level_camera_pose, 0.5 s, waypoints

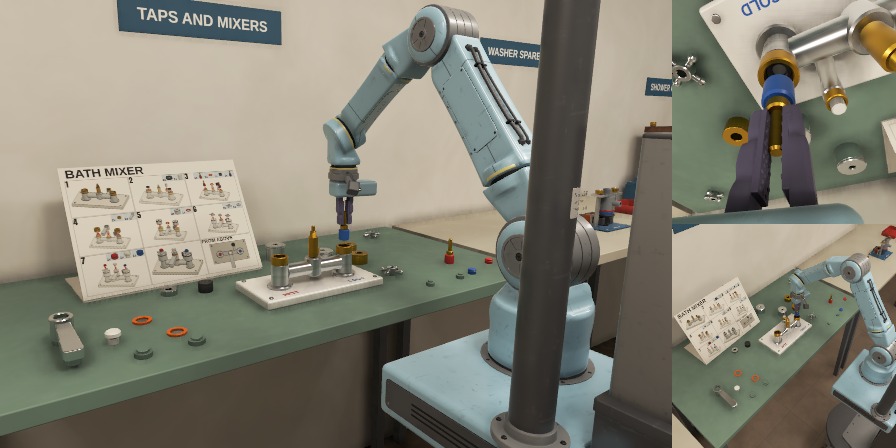R 18 245 1187, -1 100 0, -91 -1 -42, 9. Base. Camera 397, 0 21 98, 100 -1 0
R504561547499600500409499458009 B500500500

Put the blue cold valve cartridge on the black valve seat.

R505566547499600500410499457000
